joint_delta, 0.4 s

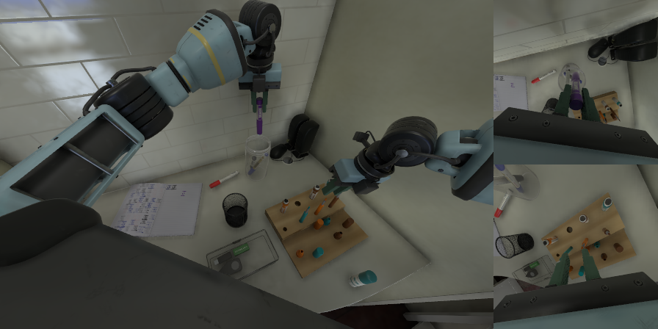R joints 127 38 -107 106 -81 63 -139, 500 -117 181, 6 24 -97, 43 -88 -20, 25. L joints 115 16 -65 59 -107 105 -126, 652 143 304, 11 -3 -99, 25 -97 5, 19. Torso joints 416. Base. Head 19 48. Camera 184 26 571, 63 22 -74, 32 -95 0

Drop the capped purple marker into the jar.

R504477462541368485499500 L500500500500500500500481 B500500500 E499500
